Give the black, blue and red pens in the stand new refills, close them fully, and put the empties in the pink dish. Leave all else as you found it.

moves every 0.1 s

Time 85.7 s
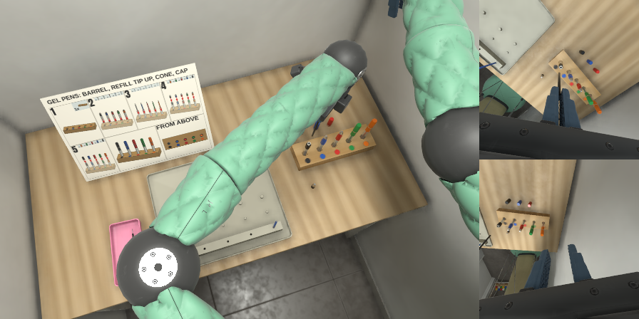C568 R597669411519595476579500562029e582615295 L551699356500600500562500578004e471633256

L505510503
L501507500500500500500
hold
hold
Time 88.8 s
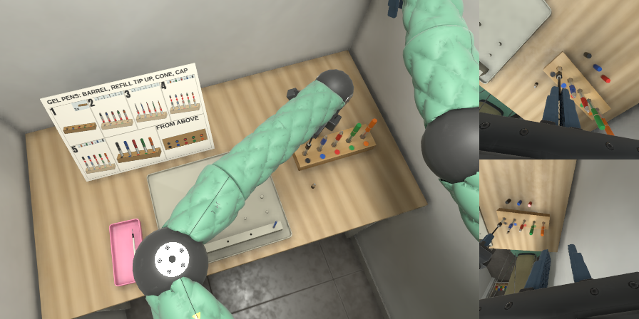C568 R597669411519595476579500562029e582615295 L552725356500600500562500578004e473646258

L500528498
L500526498
L499522498e508517505
L500516498e509515505
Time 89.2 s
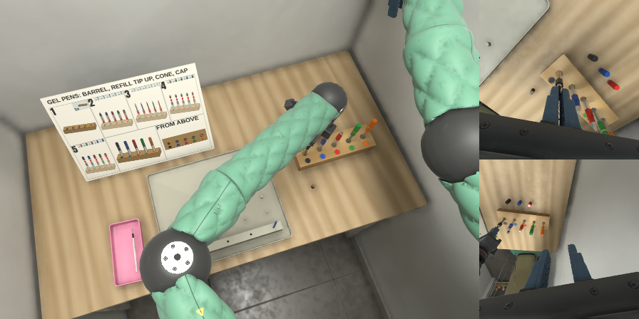C568 R597668411519595476579500562029e582615295 L552737356500600500562500578004e474653259

L500510499e508515504
L500504498e507513504
L500500498e507509504
hold
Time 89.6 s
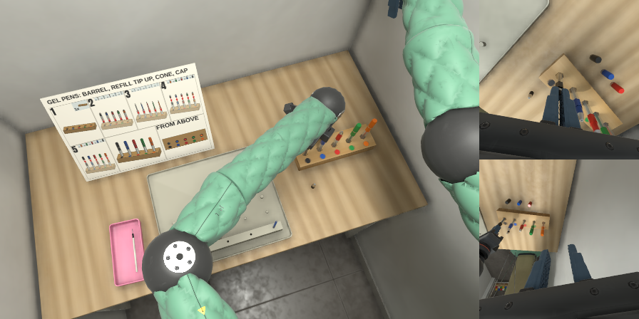C568 R597669411519595475579500562029e582615295 L552740356500600500562500578004e474654259

hold
L500499499
L500498499500499500515
L500498498500499500514
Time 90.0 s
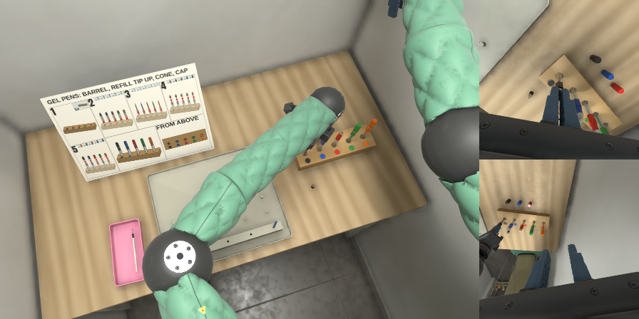C568 R597668411519595476579500562029e582615295 L552740356500600500562500579004e474654259

hold
hold
L500497499
L500490499
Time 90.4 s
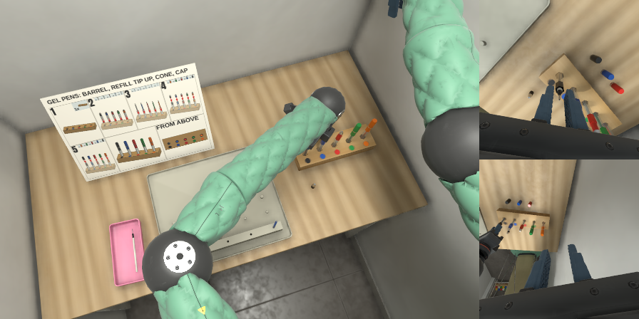C568 R597668411519595476579500562029e582615295 L552740356500600500562500579018e474654259

L500481499
L500474498
L501472496500500500510e503492501
L504480490500498500500e502495501
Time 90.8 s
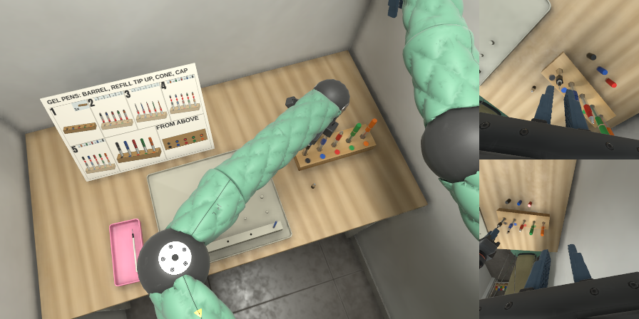C568 R597668411519595476579500562029e582615295 L552731355500600500562500579018e473649259

L508492484500495500500e501499500
L512506474500490500500
L515517466500486500500
L513527463500484500500
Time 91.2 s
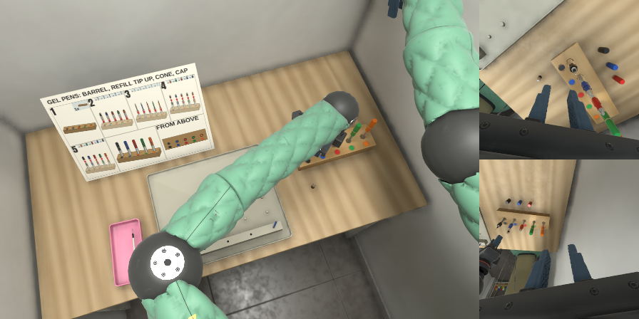C568 R597668411519595476579500562029e583616295 L557733345500600500550500586028e470648257

L508538464500483500500
L502542471500484500500e496526498
L499541477500486500500e497526498
L497530486500490500500e498521498
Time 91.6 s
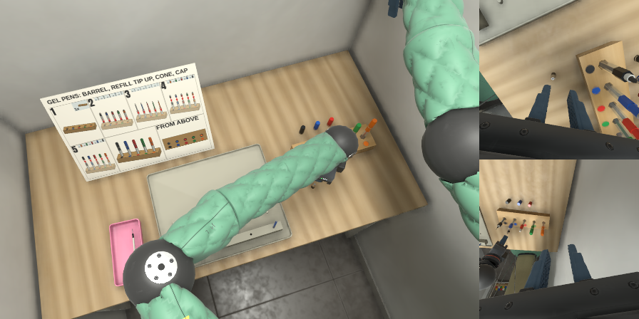C568 R597668411519595476579500562029e582615295 L558750333500600500529500596028e466656255

L497521490500494500500e501518500
L498508496500497499500
hold
L499499499500500500500
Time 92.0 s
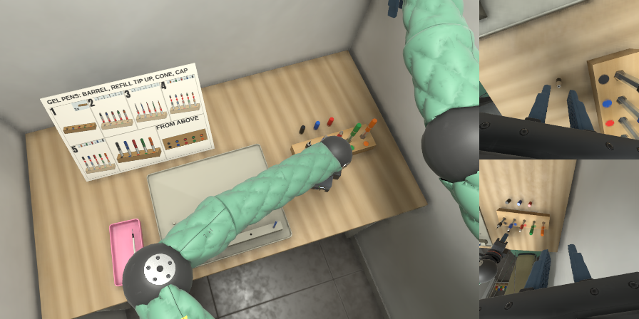C568 R597668411519595476579500562029e582615295 L557756331500600500523500597028e465659254

L500498499
hold
hold
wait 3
L501505499
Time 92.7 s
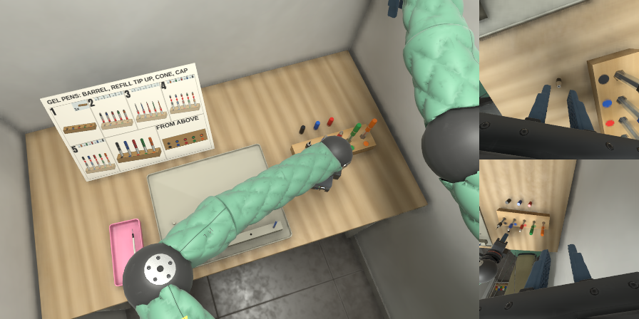C568 R597668411519595476579500562029e582615295 L557756331500600500523500597028e465659254

L501513499
L501520499
L500522499
L500520498e507516503
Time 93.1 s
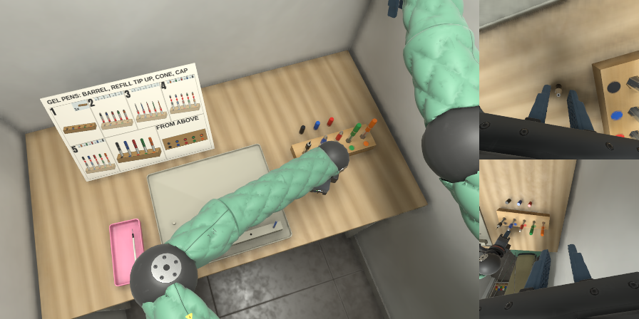C568 R597668411519595476579500562029e582615295 L558765331500600500523500597028e467664255

L500515498
L500507499
hold
hold
L500498499500500500480
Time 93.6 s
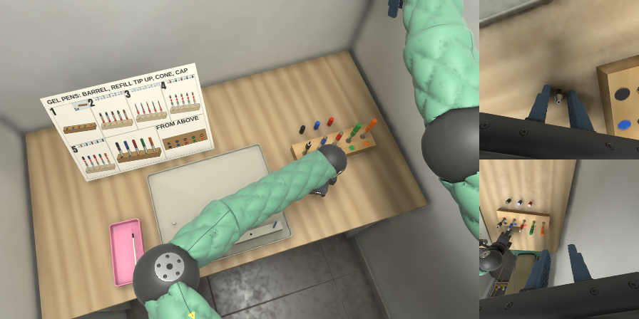C568 R597668411519595476579500562029e582615295 L558768331500600500523500597028e467666255

hold
hold
hold
hold
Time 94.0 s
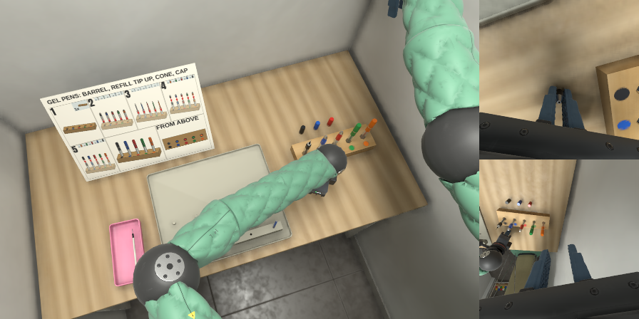C568 R597668411519595476579500562029e582615295 L558768331500600500523500597011e467666255

L500491499
L500484499
L500481499
L500482498
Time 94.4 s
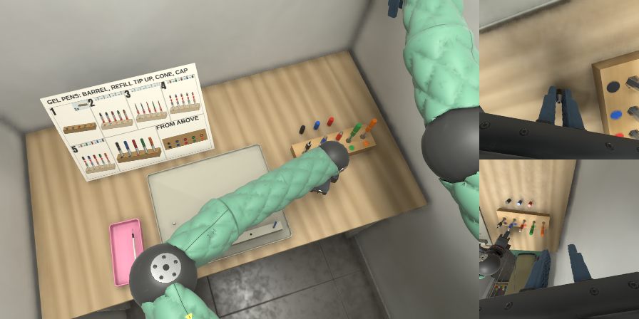C568 R597668411519595476579500562029e582615295 L558763331500600500523500597011e467664255

L500488499
L500495499
hold
hold
L500490499
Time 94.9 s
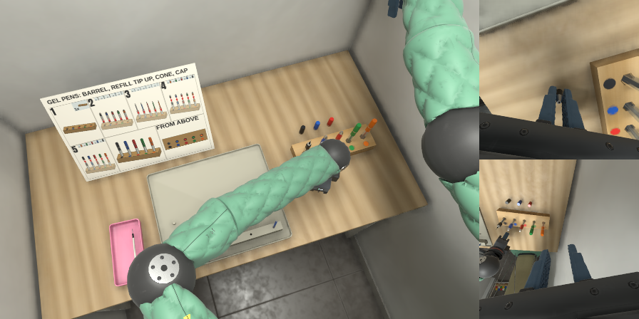C568 R597668411519595476579500562029e582615295 L558761331500600500523500597011e466662254

L500478501500498500500e504493503
L500462504500497500500e502484502
L499450508500496500500e502479502
L497443515500494500500e505478503
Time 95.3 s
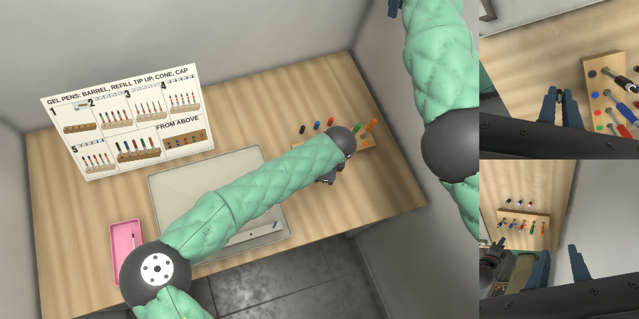C568 R597668411519595476579500562029e582615295 L557744334500600500518500598011e465654254

Re515514513 L494441523500493500500e508479505
L492455530500493500500e513490508
L490467537500493500500e518496511
L490486536500494500500e521507513
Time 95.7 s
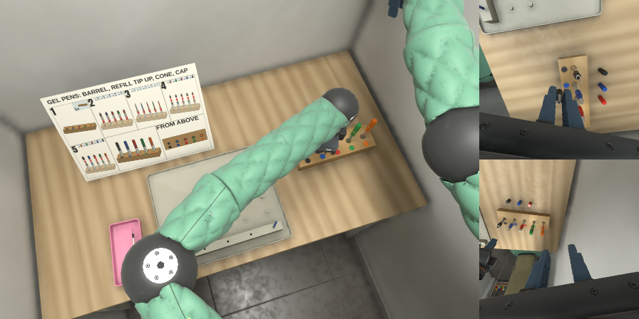C568 R597668411519595476579500562029e582614295 L554726349500600500508500600011e469645256

L491498531500495500500e521510512
L494509518e516514509
L497512508501499501500e512515507
L498508501e508513505
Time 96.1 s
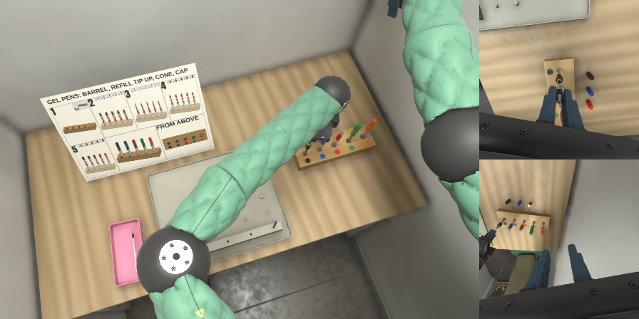C568 R597669411519595476579500562029e582615295 L552731356500600500504500600011e474647259

hold
hold
hold
L500505499
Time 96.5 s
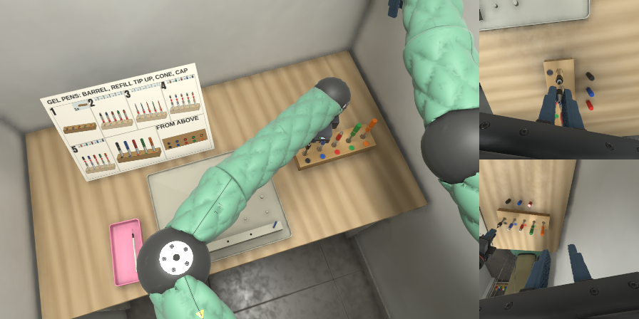C568 R597668411519595476579500562029e582615295 L552731356500600500504500600011e474648259

L499510500
L499512499
L499511499
L500511498
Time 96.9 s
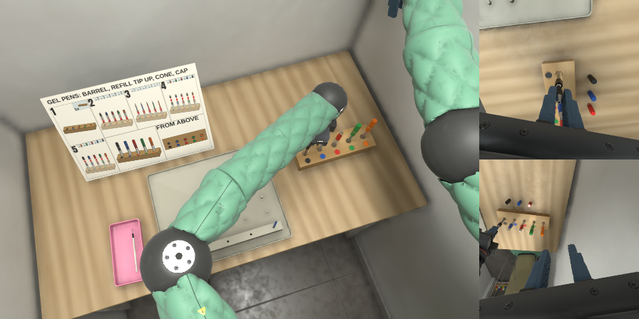C568 R597669411519595475579500562029e582616295 L552737356500600500504500600011e474651259

L500510498
L500509499
L499508499500504500500
L500504499500523500500e507511503
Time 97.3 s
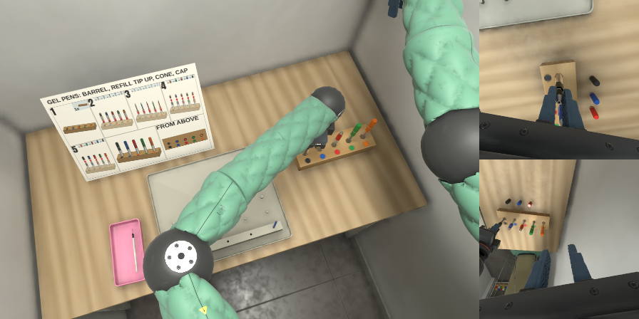C568 R597668411519595476579500562029e582616295 L551741356500600500511500599011e474654259

L500501498500543500500e506510503
L500501498500553500500
L501501498500555500500e506513503
L500501499500557500500
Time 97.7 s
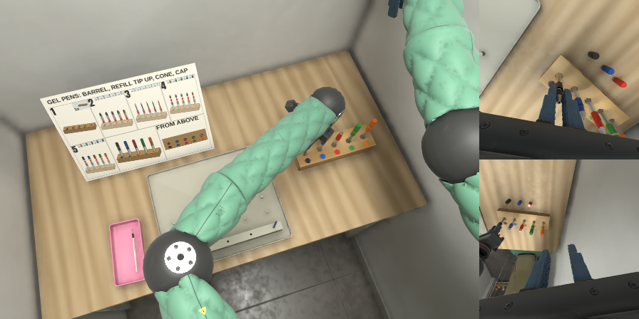C568 R597668411519595476579500562029e583615295 L552741356500600500577500564011e474655259

L501501499500556500500e507509503
Re514514513 L500500498500557500500
L500501498500556500500e506511503
L500500498500557500500
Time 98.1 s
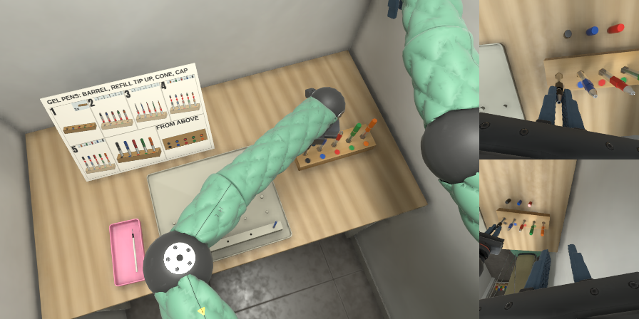C568 R597669411519595476579500562029e582616295 L552741356500600500599500485011e474656259

L500500499500556500500e507510504
L500500498500556500500
L500500498500557500500e506510503
L500500498500555500500e507507503
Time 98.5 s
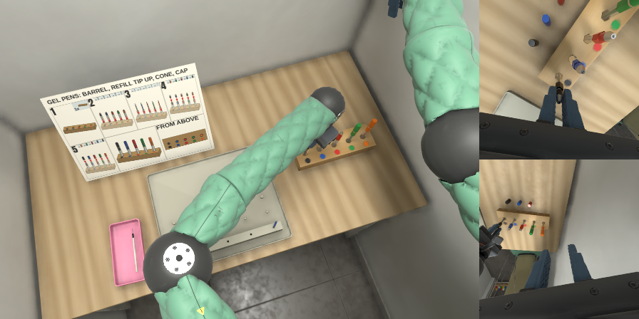C568 R597668411519595476579500562029e583616295 L552741356500600500554500416011e474657259

L500500499500556500500
L500500499500555500500e507508503
L500500498500556500500
L500500499500556500500e506508502
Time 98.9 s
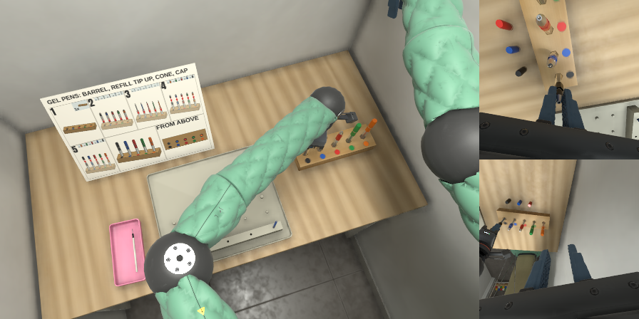C568 R597668411519595476579500562029e582615295 L552741356500600499475500403011e474658259

L499500499501556500500
L500500498501556500500
L500500498500556500500e506509503
Re516517513 L499500499500556500500
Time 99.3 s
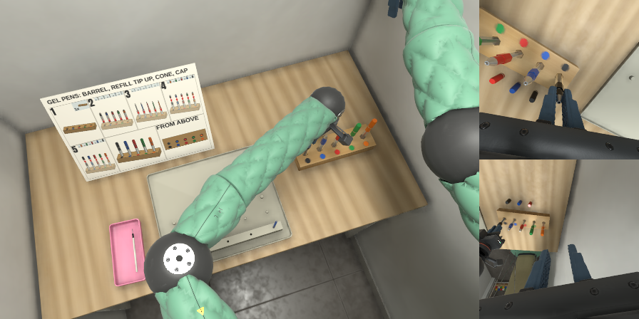C568 R597669411519595476579500562029e582615295 L552741356500600500412500453011e474658259

L500500499501557500500
L500500499501556500500
L500500498500551500500e507509503
L500500499500532500500
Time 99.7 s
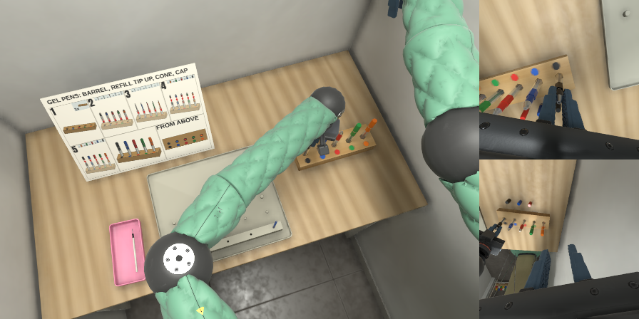C568 R597668411519595476579500562029e582615295 L552741356500600499404500528011e474659259

L500500499
L500500498501502500500
hold
hold
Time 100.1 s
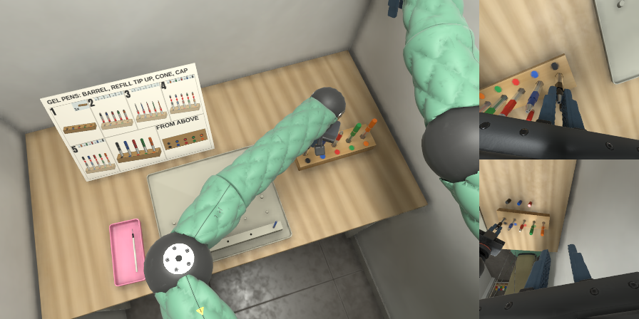C568 R597668411519595476579500562029e582614295 L552741356500600500405500533011e474659259

L500500499500499500511
hold
hold
hold
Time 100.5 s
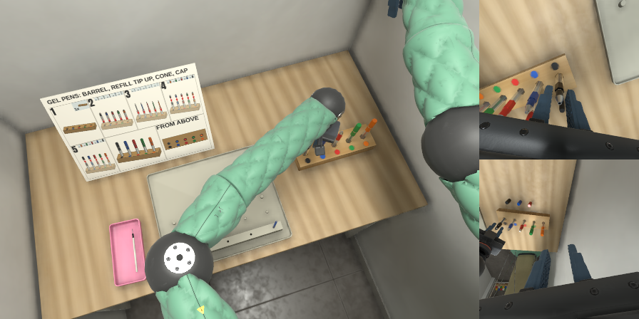C568 R597669411519595475579500562029e582614295 L552742356500600500405500532022e474659259

L500496498500496500500
L499497498500477500500
L499498498500456500500e506507502
L500499499500446500500
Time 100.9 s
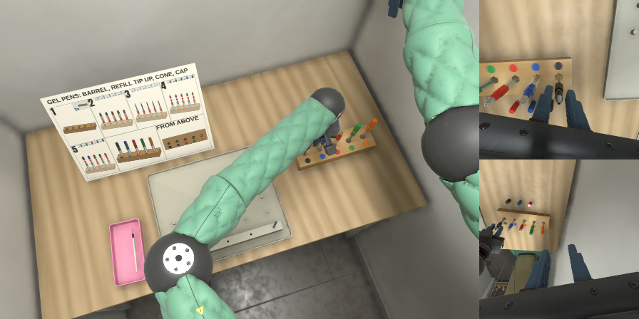C568 R597668411519595476579500562029e582614295 L552741356500600500401500490022e474659259

L500498499500444500500e507505503
L500499499500443500500
L500497499501443500500e505505502
L500498498500444500500
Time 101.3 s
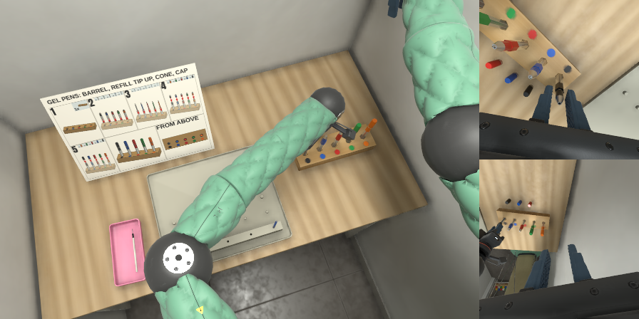C568 R597668411519595476579500562029e582614295 L552741356500600500441500419022e474659259

L499497498500444500500e507505504
L500498499500444500500
L500498499500444500500e507505503
L500499499500445500500
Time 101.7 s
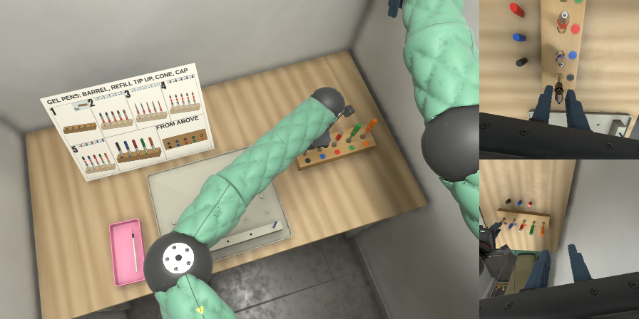C568 R597668411519595476579500562029e582614295 L552741356500600500521500402022e474658259

L500498499500445500500e507504503
L500499498500444500500
L500497499500444500500e506506502
L500498498500444500500
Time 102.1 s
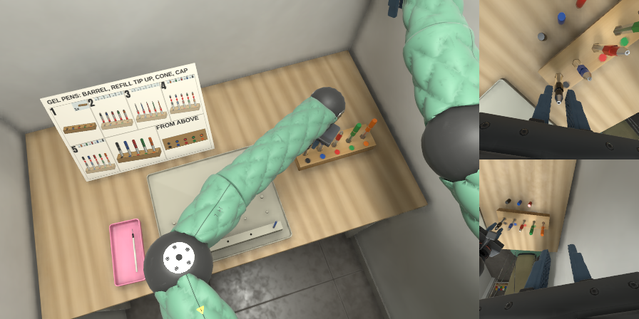C568 R597668411519595476579500562029e582614295 L552741356500600500586500450022e474658259

L500498499500445500500e507504503
L500499498500445500500
L500497499500444500500e506505502
L500498499500444500500
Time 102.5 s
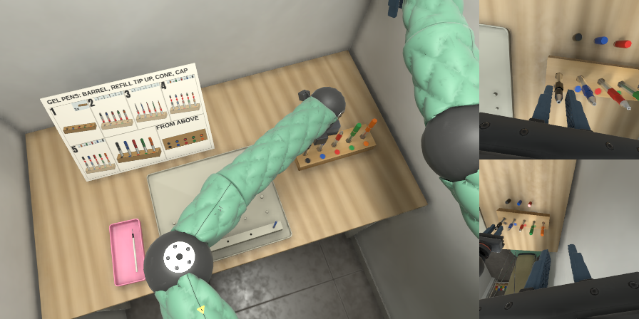C568 R597668411519595476579500562029e582614295 L552741356500600500595500530022e474657259

L500498499500443500500e507505503
L500500498501445500500
L499497499501445500500e505505502
L499498499500444500500
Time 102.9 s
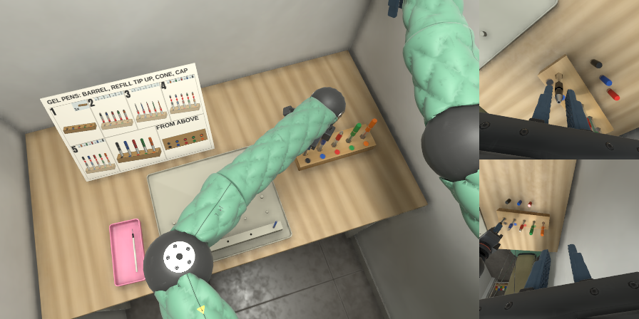C568 R597668411519595476579500562029e582614295 L552741356500600500542500591022e474656259

L500498499500447500486e508505504
L501499498500468500500
hold
L500497499500498500500
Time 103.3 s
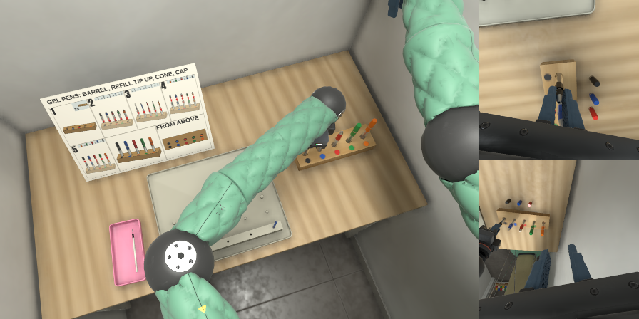C568 R597668411519595476579500562029e582614295 L552741356500600500504500600011e474656259

L499499498500504500500
L499499498500523500500
L500498499501544499500e505509502
L500498499500554500500
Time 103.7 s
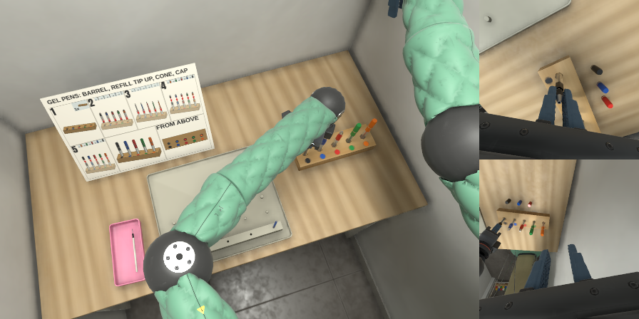C568 R597668411519595476579500562029e582614295 L552741356500600500546500589011e474656259

L500498499500556500500e507507503
L500500498500555500500
L500498499500557500500e506510503
L500498499500556500500e506508502
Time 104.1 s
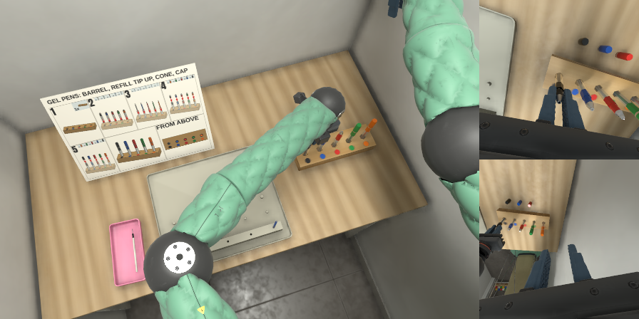C568 R597669411519595476579500562029e582614295 L552741356500600500597500525011e474657259

L500498499500556500500
L500498499500555500500e506507502
L500501497500555500500
L500498499500556500500e506507502
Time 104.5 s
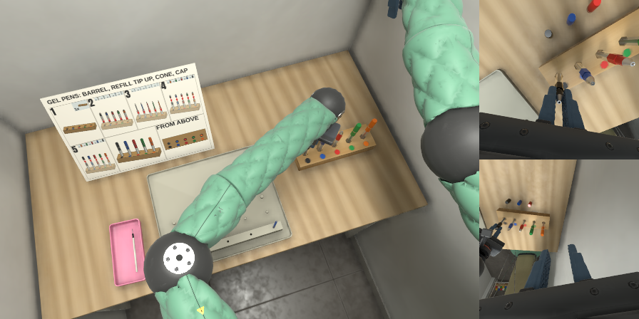C568 R597669411519595476579500562029e582615295 L552741356500600500584500446011e474658259

L500498499500555500500
L500498498500556500500e506508503
L500499498500556500500
L500498499500555500500e506508502
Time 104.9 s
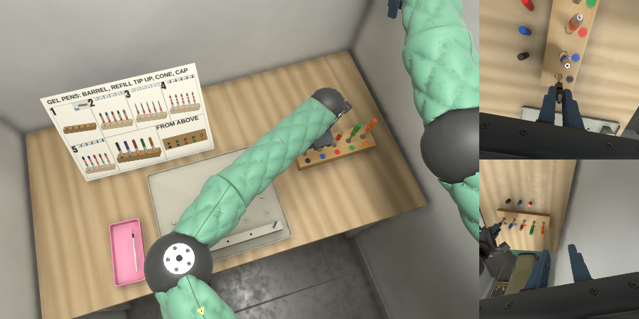C568 R597669411519595475579500562029e582615295 L552741356500600500516500401011e474659259

L499497499500556500500
L500498498500556500500e506507502
L500500498500556500500
L500498499500556500500e507507503
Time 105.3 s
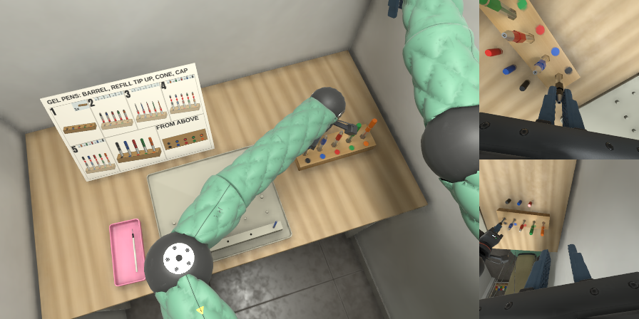C568 R597668411519595476579500562029e582614295 L552741356500600500438499421011e474659259

L500498499500556500500
L500498499500556500500e506506502
L500499499500555500500
L500498499500555500500e506507502
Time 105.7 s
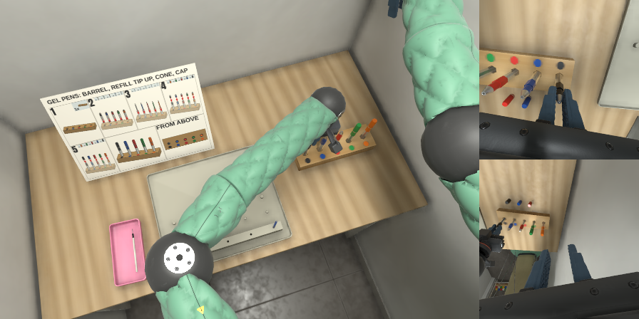C568 R597668411519595476579500562029e582614295 L552741356499600499400499493011e474659259

L500498498500552499500
L500498499500534499500
hold
hold
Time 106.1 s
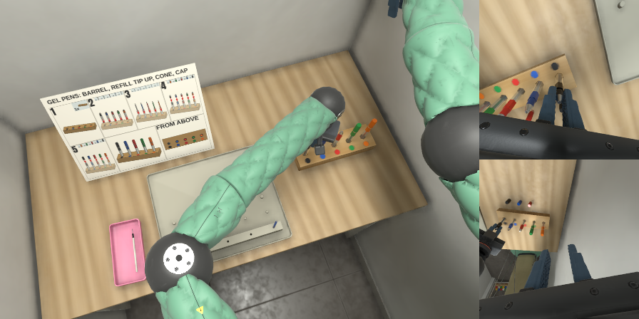C568 R597668411519595476579500562029e582614295 L552741356500600499405500532011e474660259

L500498498501500500500
hold
hold
hold
L500498499500500500514
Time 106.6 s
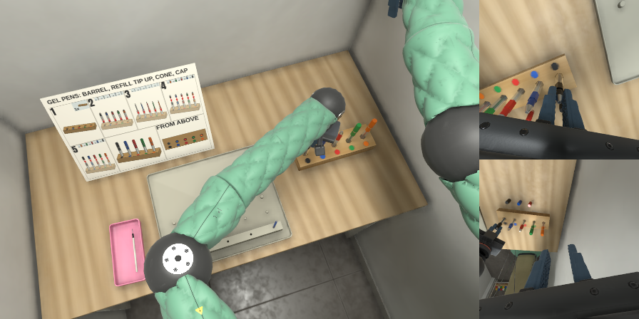C568 R597668411519595476579500562029e582614295 L552741356500600500405500532011e474660259

L500498499500500500511
hold
hold
L500499499500496500500e507504503
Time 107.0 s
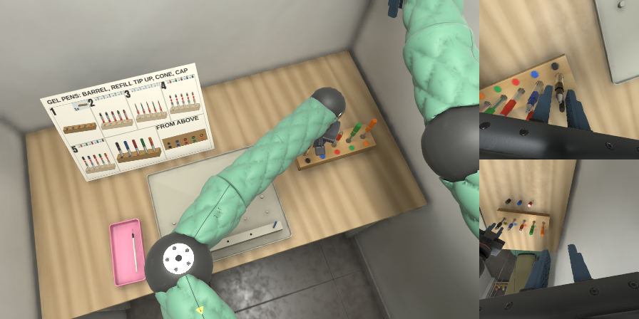C568 R597668411519595476579500562029e582614295 L552741356500600500405500532022e474660259

L499499499500477500500e507504503
L499498499500456500500
L500498498500447500500e506507502
L500499498500444500500
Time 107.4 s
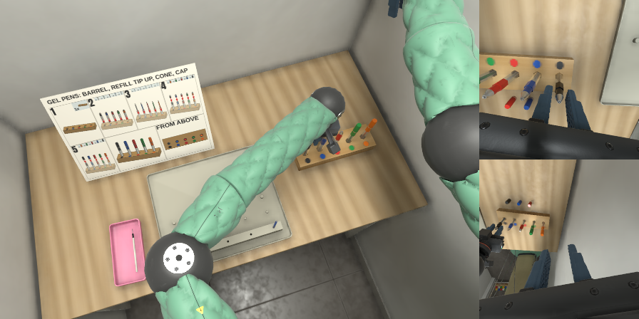C568 R597668411519595476579500562029e582614295 L552741356500600500402500478022e474659259

L500498499500445500500e507505503
L500499498500443500500
L500498499500445500500e507505504
L500499498500445500500
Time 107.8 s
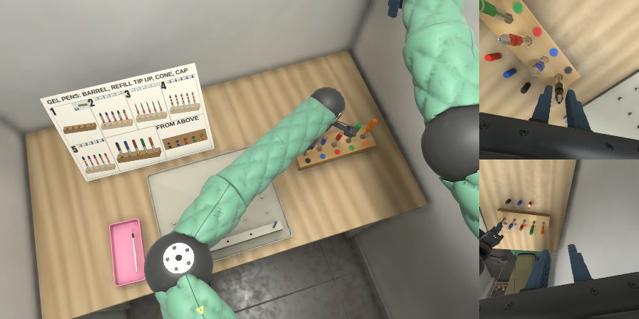C568 R597668411519595476579500562029e582614295 L552742356500600500450500413022e474659259

L500497499500444500500e506506502
L499497499500444500500
L499499498500444500500e507505503
L500501497500444500500
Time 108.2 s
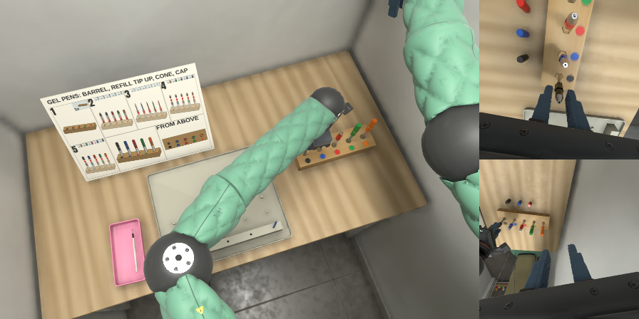C568 R597669411519595476579500562029e581613295 L552742356500600500531500405022e474658259

L500497500500445500500e507505504
L500499499500445500500
L500497499500445500500e507507504
L500496499500443500500
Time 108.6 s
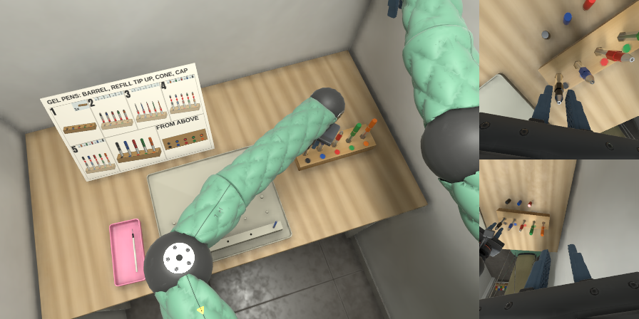C568 R597668411519595475579500562029e582615295 L552741356500600500591500458022e474658259

L500498498500444500500e508505504
L500499498500445500500
L500498499500444500500e508505504
L500500498500443500500
